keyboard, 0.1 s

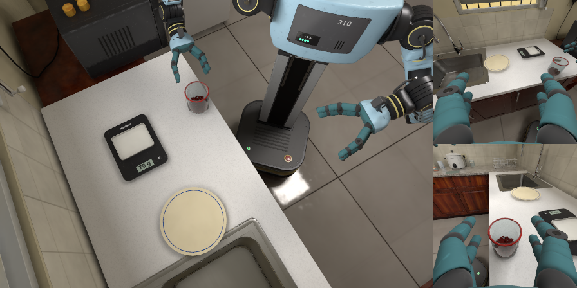R -89 836 597, 32 37 -87, -94 0 -35, 92, tips 19 -56 134, 19 52 135, -19 52 135, -19 -52 135. L 304 696 308, -86 44 -26, -27 5 96, 112, tips 19 66 131, 19 -66 131, -19 -66 131, -19 66 131. Camera 1895, 0 93 37, 100 0 0

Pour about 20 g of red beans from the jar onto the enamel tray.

R> d1 f18 s3 x1 thumb 0 -9 -2 index 0 15 -3 middle 0 15 -3 ring 0 -15 -3
